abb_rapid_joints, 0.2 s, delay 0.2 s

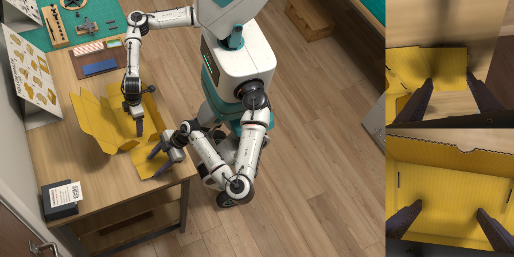R joints 85 14 -95 89 82 -82 70, 458 -12 15, 5 0 -100, -10 100 0, 114. L joints 66 60 -88 138 33 -81 89, 431 217 29, 57 2 -82, -11 99 -5, 71. Torso joints 314. Base. Camera 552 903 1424, -20 -49 -85, -95 30 5
T_ROB_R: MoveAbsJ [84.9,14.1,-95.5,89.4,82.4,-82.3,70.4], vmax, fine, tool0;
T_ROB_R: g_MoveTo 114.0;
T_ROB_L: MoveAbsJ [66.0,60.4,-88.4,137.9,33.1,-80.9,89.2], vmax, fine, tool0;
T_ROB_L: g_MoveTo 70.6;
Set_torso [314.0];
Set_base [0.0,0.0,0.0];

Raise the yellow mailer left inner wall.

T_ROB_R: MoveAbsJ [83.9,13.9,-96.4,88.9,81.5,-81.2,70.4], vmax, fine, tool0;
T_ROB_R: g_MoveTo 114.1;
T_ROB_L: MoveAbsJ [70.3,58.7,-87.4,138.8,38.1,-83.0,89.6], vmax, fine, tool0;
T_ROB_L: g_MoveTo 69.3;
